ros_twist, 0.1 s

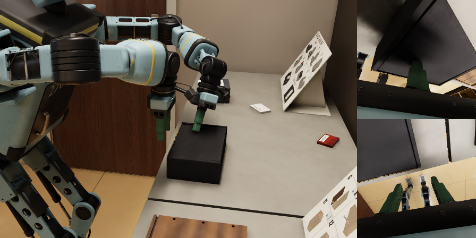R 470 -106 152, 0 0 -100, 0 -100 0, 60. L 540 66 89, -17 -41 -89, 50 -82 28, 0. Base. Camera 719 -1086 669, -19 89 -43, 98 21 1

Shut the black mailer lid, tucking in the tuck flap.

right_twist: {linear: {x: 0.000, y: 0.000, z: 0.000}, angular: {x: 0.00, y: 0.00, z: 0.00}}
right_gripper: {position: 0.060}
left_twist: {linear: {x: -0.006, y: 0.109, z: 0.216}, angular: {x: 0.08, y: -0.06, z: -0.12}}
left_gripper: {position: 0.000}
cmd_vel: {linear: {x: 0.000, y: 0.000}, angular: {z: 0.00}}
